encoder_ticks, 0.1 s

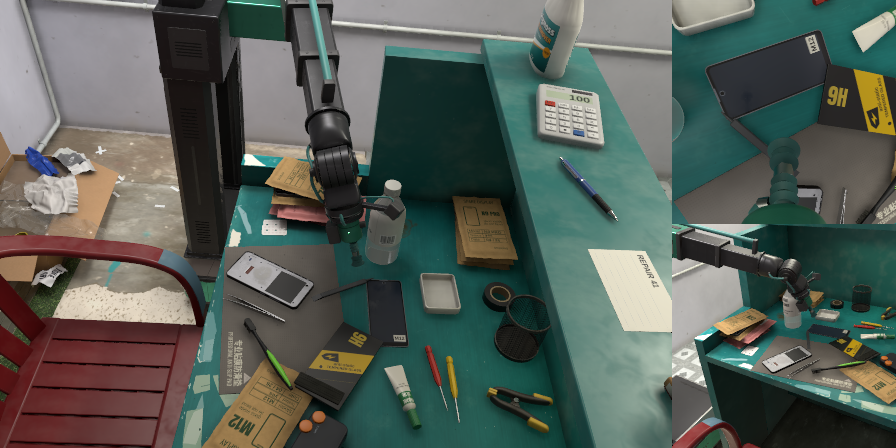R joints 77 77 123 118 15 -57 -82, 259 -744 98, 29 -30 -91, -7 -95 29, 40. Torso joints 692. Camera 203 -1490 909, 1 72 -69, 100 5 7
2929,2928,123,118,2220,1402,1114,40,692

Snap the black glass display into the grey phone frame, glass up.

2904,2914,134,129,2220,1429,1001,40,692
